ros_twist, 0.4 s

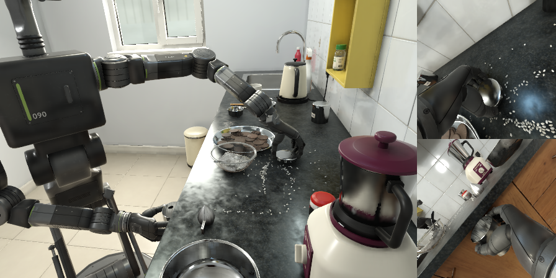R 363 220 854, 3 100 -9, 100 -3 0, 68, tips 15 6 125, 21 88 126, 4 89 125, -12 89 121, -28 89 109. L 429 652 933, 1 -2 -100, -54 -84 1, 72, tips 14 -2 124, 22 -89 125, 4 -89 125, -13 -82 121, -28 -84 109. Camera 980 -40 1410, -76 50 -42, 57 82 -6

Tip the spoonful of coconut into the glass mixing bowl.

right_twist: {linear: {x: 0.000, y: 0.000, z: 0.000}, angular: {x: 0.00, y: 0.00, z: 0.00}}
right_gripper: {position: 0.054}
right_thumb: {thumb_x: 0.000, thumb_y: 0.000, thumb_z: 0.000}
right_index: {index_x: 0.000, index_y: 0.000, index_z: 0.000}
right_middle: {middle_x: 0.000, middle_y: 0.000, middle_z: 0.000}
right_ring: {ring_x: 0.000, ring_y: 0.000, ring_z: 0.000}
right_little: {little_x: 0.000, little_y: 0.000, little_z: 0.000}
left_twist: {linear: {x: -0.003, y: 0.215, z: 0.000}, angular: {x: 0.00, y: 0.00, z: 0.00}}
left_gripper: {position: 0.057}
left_thumb: {thumb_x: 0.000, thumb_y: 0.000, thumb_z: 0.000}
left_index: {index_x: 0.000, index_y: 0.000, index_z: 0.000}
left_middle: {middle_x: 0.000, middle_y: 0.000, middle_z: 0.000}
left_ring: {ring_x: 0.000, ring_y: 0.000, ring_z: 0.000}
left_little: {little_x: 0.000, little_y: 0.000, little_z: 0.000}
